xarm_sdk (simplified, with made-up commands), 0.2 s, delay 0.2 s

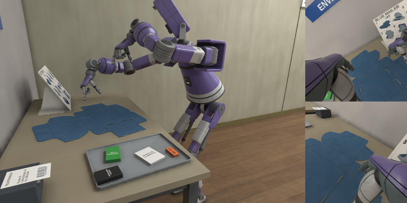R 610 -288 895, -25 29 -92, 95 25 -18, 72, tips 15 -12 123, 15 105 124, 6 43 74, -10 40 66. L 476 -91 1116, 0 0 -100, -100 0 0, 72, tips 15 12 123, 15 -105 124, 6 -44 74, -10 -40 66. Base. Camera 987 995 1230, -53 -80 -29, -83 55 -1
right.set_servo_cartesian([610.3, -287.8, 895.1, -169.2, -19.8, 100.8])
right.set_gripper_position(634)
right.move_thumb(15.1, -12.3, 123.0)
right.move_index(15.1, 105.2, 123.8)
right.move_middle(6.1, 43.4, 74.4)
right.move_ring(-10.2, 39.9, 66.4)
left.set_servo_cartesian([476.3, -90.5, 1116.3, -180.0, -0.1, -90.0])
left.set_gripper_position(637)
left.move_thumb(15.2, 12.3, 123.0)
left.move_index(14.9, -105.5, 123.6)
left.move_middle(6.0, -43.8, 74.3)
left.move_ring(-10.0, -40.0, 66.5)
base.move(0.0, 0.0, 0.0)

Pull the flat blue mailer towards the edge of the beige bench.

right.set_servo_cartesian([645.3, -299.1, 880.5, -168.3, -8.7, 101.9])
right.set_gripper_position(633)
right.move_thumb(14.9, -12.0, 123.1)
right.move_index(15.9, 105.6, 124.2)
right.move_middle(6.2, 44.1, 73.9)
right.move_ring(-10.3, 39.9, 66.3)
left.set_servo_cartesian([476.3, -90.6, 1116.6, -180.0, -0.1, -90.0])
left.set_gripper_position(636)
left.move_thumb(15.1, 12.0, 123.1)
left.move_index(14.8, -105.7, 124.1)
left.move_middle(6.1, -43.1, 74.5)
left.move_ring(-10.0, -40.0, 66.4)
base.move(0.0, 0.3, 0.0)
